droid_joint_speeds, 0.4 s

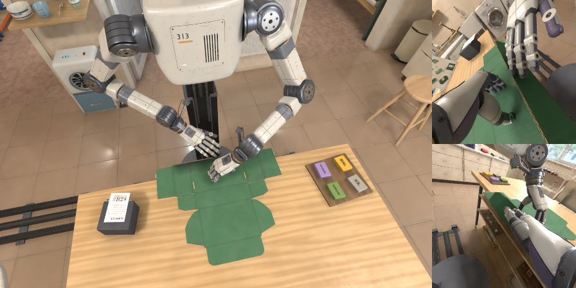R joints -33 35 -43 122 8 -26 13, 153 -24 833, -9 33 -94, 76 63 15, 29, tips 55 104 74, 26 143 97, 5 153 102, -18 149 92, -39 123 85. L joints 12 31 -56 105 52 -56 -44, 316 26 817, 0 -1 -100, 0 100 -1, 63, tips 15 -7 124, 21 -85 126, 4 -85 125, -12 -86 122, -27 -89 109. Torso joints 846. Base. Camera 804 -64 1762, -56 8 -82, 19 98 -4

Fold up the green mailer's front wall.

[-0.03, -0.29, 0.10, -0.08, -0.35, -0.21, -0.06, 0.69, 0.000, 0.000, 0.000, 0.000, 0.000, 0.000, 0.000, 0.000, 0.000, 0.002, -0.010, 0.013, 0.000, -0.002, 0.003, 0.00, 0.00, 0.00, 0.00, 0.00, 0.00, 0.00, 0.36, 0.000, 0.003, -0.001, 0.000, 0.000, 0.000, 0.000, 0.000, 0.000, 0.000, 0.000, 0.000, 0.000, 0.000, 0.000, 0.000, 0.000, 0.000, 0.000]
